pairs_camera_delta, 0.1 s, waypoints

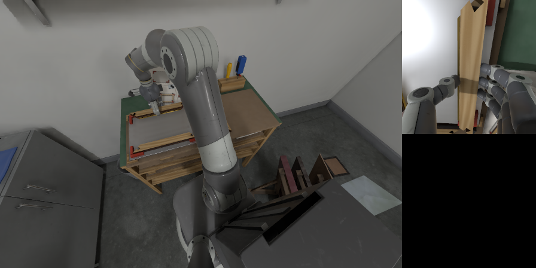R -262 -149 798, 0 56 83, -31 -79 53, 34, tips 0 -29 175, 30 28 178, 0 28 178, -30 28 178. Base. Head -29 56. Camera 663, 1 -56 -83

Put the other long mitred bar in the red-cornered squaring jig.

position x=-1 y=+2 z=+4 rotation rx=+0.0 ry=-0.2 rz=+0.5 grip=-15 thumb thumb_x=+0 thumb_y=+11 thumb_z=-3 index index_x=+0 index_y=-5 index_z=-1 middle middle_x=+0 middle_y=-5 middle_z=-1 ring ring_x=+0 ring_y=-5 ring_z=-1 | base forward=+0 left=+0 turn_left=+0.0 | head pan=+0.0 tilt=-0.1
